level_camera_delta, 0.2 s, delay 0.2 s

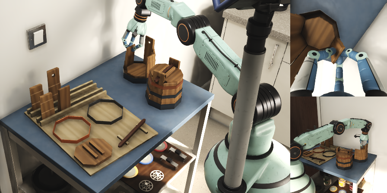R 2 953 1614, -22 97 -2, -77 -17 61, 10, tips 0 -16 146, 7 9 143, -8 8 143. Base. Camera 1079, 5 61 79, 100 -7 0

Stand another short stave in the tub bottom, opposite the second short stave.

R486465479504502503531t500487500i518506503m484506503 B500500500
